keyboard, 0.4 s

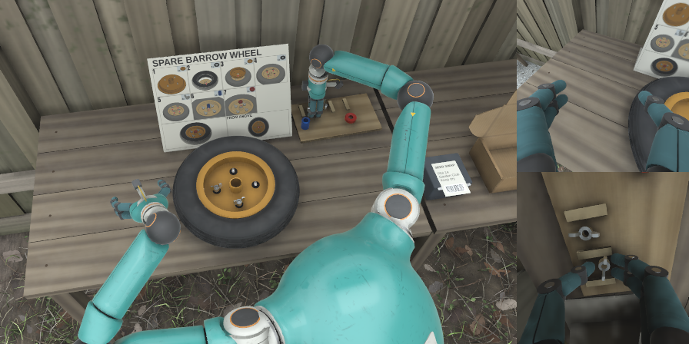R 196 1214 1046, -1 100 0, 10 0 -99, 22, tips 0 -20 146, 12 19 146, -12 19 147. L -291 1047 613, -43 58 69, 85 1 52, 105, tips 0 62 145, 12 -60 147, -12 -60 147. Base. Camera 1246, 1 84 55, 100 -1 0

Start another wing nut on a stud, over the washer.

R> f1 x6 thumb 0 5 0 middle 0 -5 0
